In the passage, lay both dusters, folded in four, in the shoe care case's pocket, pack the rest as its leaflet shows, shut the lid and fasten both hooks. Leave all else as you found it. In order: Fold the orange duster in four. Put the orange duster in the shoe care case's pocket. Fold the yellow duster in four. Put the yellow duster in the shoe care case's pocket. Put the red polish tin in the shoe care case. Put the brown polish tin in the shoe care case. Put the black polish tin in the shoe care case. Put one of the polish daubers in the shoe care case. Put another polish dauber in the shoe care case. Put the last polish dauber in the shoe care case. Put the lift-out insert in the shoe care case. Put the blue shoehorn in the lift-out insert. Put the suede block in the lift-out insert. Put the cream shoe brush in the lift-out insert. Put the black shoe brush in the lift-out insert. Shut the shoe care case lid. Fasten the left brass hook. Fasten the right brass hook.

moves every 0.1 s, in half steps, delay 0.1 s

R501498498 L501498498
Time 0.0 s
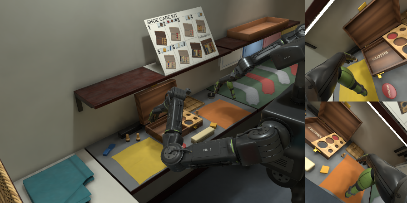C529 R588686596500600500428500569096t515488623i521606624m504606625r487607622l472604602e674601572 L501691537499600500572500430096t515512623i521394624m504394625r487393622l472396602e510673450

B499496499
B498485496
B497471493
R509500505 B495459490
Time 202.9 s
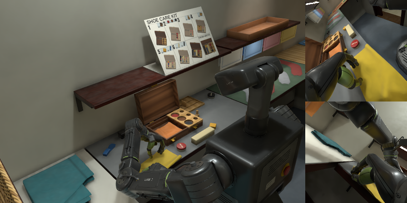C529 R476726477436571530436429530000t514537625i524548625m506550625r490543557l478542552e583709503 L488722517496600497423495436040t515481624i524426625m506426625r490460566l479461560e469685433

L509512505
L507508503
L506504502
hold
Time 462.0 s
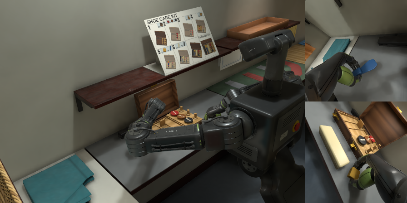C529 R571725578502600506406500534032t515522624i524569625m506569626r490540565l479539559e667664585 L468708527500600500600500504019t516470624i524436625m505436626r490457556l478458551e478654453

Ri500495499m500495498r500500497l501500497
Rt500509498r500500497
Rr500500497l500500498
Rr500500497l500500498
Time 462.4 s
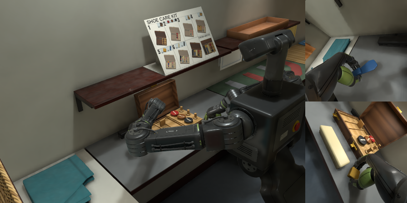C529 R571725578502600506406500534031t515523625i524569625m506569625r490540561l479539555e667664585 L468708527500600500600500504019t514470624i524436625m505436626r490457556l478458551e478654453

hold
Rr500501497l500501498
hold
hold
R500494500m500496499r499501499l500501499
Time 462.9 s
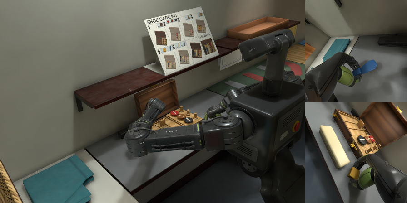C529 R571725578502600506406500534031t515523624i524569625m506569625r491541557l479540552e667664585 L468708527500600500600500504019t514470624i524436625m505436626r490457556l478458551e478654453

R500490500
R501482498
R501476496r500502499l500501499
R497468495502496501500
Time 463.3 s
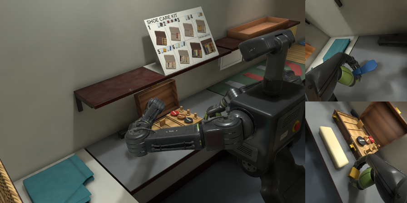C529 R571724579502600506406500534031t515523624i524569625m506569625r490541557l478541552e667663585 L468708527500600500600500504019t514470624i524436625m505436626r490457556l478458551e478654453

R492462494500492503500e495480506
R486456492500488503500
R482454488501484506500
R478454485501482506500
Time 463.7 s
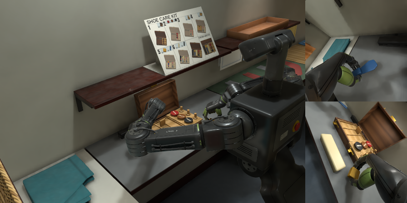C529 R569716577500600507404498529031t515523624i524569625m506569625r490543556l478542551e666660587 L468708527500600500600500504019t514470624i524436625m505436626r490457556l478458551e478654453

R474456487501482506500
R465466490500480510500
R459476493498476512500
R455482492500474513500
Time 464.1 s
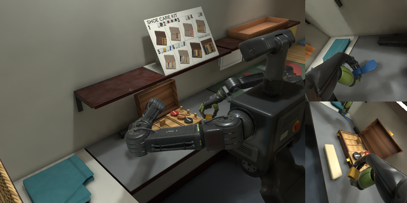C529 R562707575494600507401493514031t515523624i524569625m506569625r490543556l478542551e663657588 L468708527500600500600500504019t514470624i524436625m505436626r490457556l478458551e478654453

R452484493500472513500
R449488493500472513500
R451488494500472513500
R454488494498474512500
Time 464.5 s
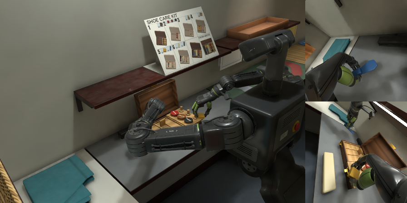C529 R551704574484599504402484493031t515523624i524569625m506569625r490543556l478542551e657658590 L468708527500600500600500504019t514470624i524436625m505436626r490457556l478458551e478654453

R458488495500476510500
R468490495501482508500e471496505
R480492497499490507500
R491496498499496504500
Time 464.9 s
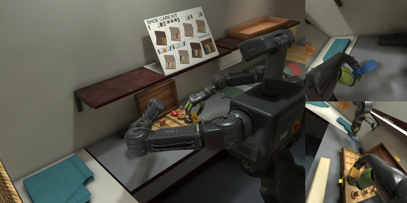C529 R541702573476597500406477476031t515523624i524569625m506569625r490543556l478542551e650658591 L468708527500600500600500504019t514470624i524436625m505436626r490457556l478458551e478654453

hold
hold
hold
hold
B501500501
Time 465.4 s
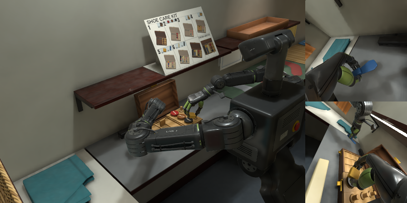C529 R540702573475597499407475474031t515523624i524569625m506569625r490543556l478542551e649658591 L468708527500600500600500504019t514470624i524436625m505436626r490457556l478458551e478654453

B506498511
B514496525
B519495532
B516496526
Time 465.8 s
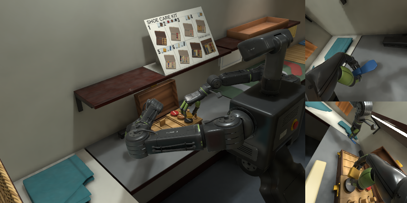C529 R534702572474597498408475470031t515523624i524569625m506569625r490543556l478542551e643658595 L464707523500600501600500510019t514470624i524436625m505436626r490457556l478458551e477654451

R500498500 Lt501487497i499508498
hold
hold
hold
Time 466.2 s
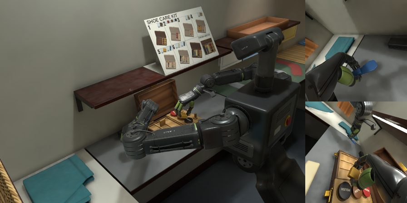C529 R529702573475597497409475467031t515523624i524569625m506569625r490543556l478542551e636658601 L461708522500600500599500513019t514471625i524437625m505436626r490457556l478458551e476654449

Lt502485496
hold
hold
hold
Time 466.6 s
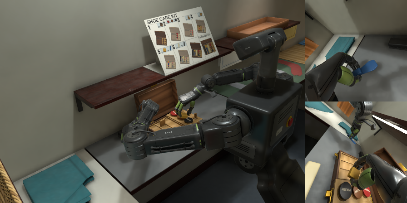C529 R529702574475597497409475467031t515523624i524569625m506569625r490543556l478542551e636658601 L460708522500600500599500513019t515471625i524437625m505436625r490457556l478458551e476654449

hold
hold
R493498502499496502500t502509498i499495499
R481500508498492503500
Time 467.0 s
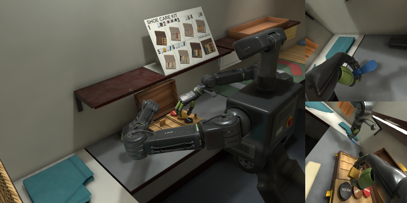C529 R529702573475597497409475467031t515523624i524569625m506569625r490543556l478542551e636658601 L461708521500600500599500513019t515471625i524437625m505436625r490457556l478458551e476654449

R466500511498484506500
R455498515497478507500
R447498519497476507500
R443500521497474510500
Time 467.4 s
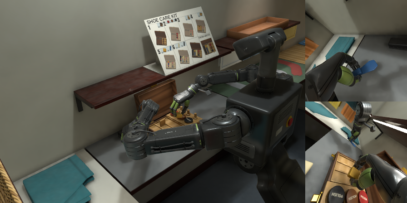C529 R520702576472595491415471456031t516523624i524569625m506569625r490543556l478542551e630660600 L461708522500600500599500513019t515471625i524437625m505436625r490457556l478458551e476654449

R444500519498476509500
R449500518499480507500
R455498518499486504500
R461500517502492501500t500509498
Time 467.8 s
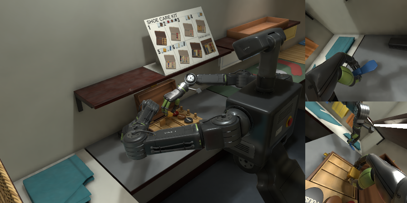C529 R508703581469593483426465443031t516523624i524569625m506569625r490543556l478542551e615666597 L460708522500600500599500513019t515471625i524437625m505436625r490457556l478458551e476654449

R463500517503496500500e446492485
R465502515503496500500e447488483
R470504512505496497500
R478508505508498493500
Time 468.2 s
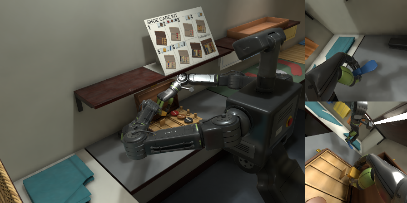C529 R500704584470594483428466439031t516523624i524569625m506569625r490543556l478542551e603665593 L460708521500600500599500513019t515471625i524437625m505436625r490457556l478458551e476654449

R486512499510500490500
R491514493513500487500
R495518491514500486500
R495518491513500487500
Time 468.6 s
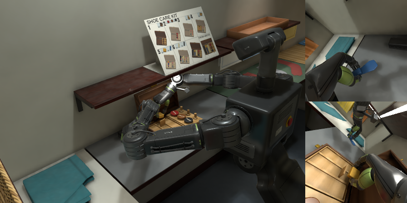C529 R496707584479597490426477436031t516523624i524569625m506569625r490543556l478542551e596662590 L460708521500600500599500513019t515471625i524437625m505436625r490457556l478458551e476654449

R495518491511500486500
R496514492511500486500
R498508493509500492500
R501506496507500495500
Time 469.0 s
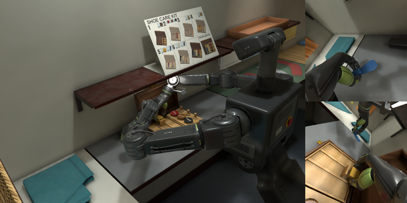C529 R495712582489599498425491435031t516523624i524569625m506569625r490543556l478542551e590660588 L460708521500600500599500513019t515471625i524437625m505436625r490457556l478458551e476654449

hold
R503498500
hold
hold
Rt499509498
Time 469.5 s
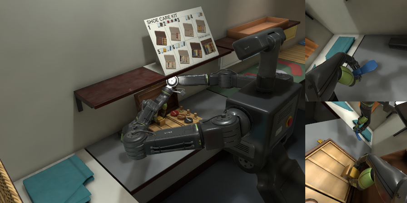C529 R495712582490600500425493435031t516523624i524569625m506569625r490543556l478542551e589659587 L460708521500600500599500513019t515471625i524437625m505436625r490457556l478458551e476654449

hold
Lt501485496i499507497m501506498
R506498499
hold
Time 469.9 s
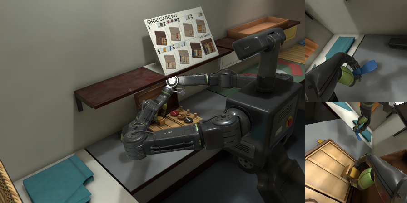C529 R495712582490600500425493435031t514523624i524569625m506569625r490543556l478542551e589659587 L460708521500600500599500513019t514471625i524437625m506436626r490457556l478458551e476654449

hold
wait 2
R504500498501500498500
R505502497504500495500
R507502495504500495500t502509498m500496499
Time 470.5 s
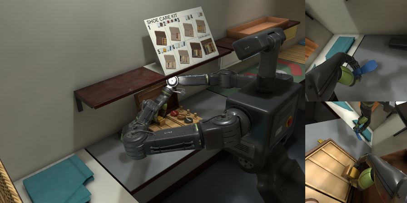C529 R495713582491600501425494435031t514523624i524569625m506569625r490543556l478542551e589659587 L460708521500600500599500513019t514471625i524437625m507436626r490457556l478458551e476654449

R508502493504500495500
R508504493504500495500
R507502495504500498500
R505500497
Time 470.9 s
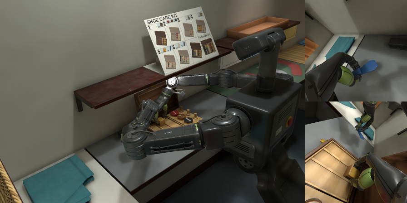C529 R496714581495600504424499434031t515523624i524569625m507569626r490543556l478542551e589659587 L460708521500600500599500513019t514471625i524437625m507436626r490457556l478458551e476654449

R504498498501500498500
hold
R503498500 Lt502485496m499507498
hold
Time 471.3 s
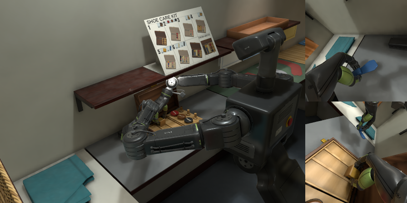C529 R497714581496600505425500434031t515523624i524569625m507569626r490543556l478542551e589658587 L460708521500600500599500513019t514471625i524437625m507436626r490457556l478458551e476654449

hold
hold
R503500500
R503502500
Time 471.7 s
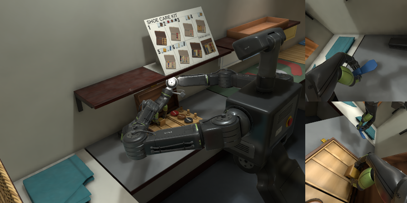C529 R497714581496600505425500434031t515523624i524569625m507569626r490543556l478542551e589658587 L460708521500600500599500513019t515471625i524437625m506436626r490457556l478458551e476654449

R503502500
R501502498
R502504497
R504502498
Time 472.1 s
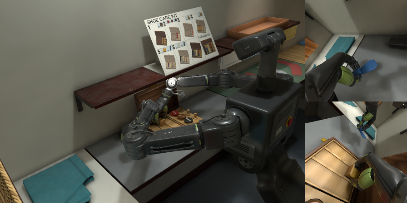C529 R497715581496600505425500434031t515523624i524569625m507569626r490543556l478542551e589659587 L460708521500600500599500513019t515471625i524437625m506436626r490457556l478458551e476654449

R504500501
hold
hold
hold
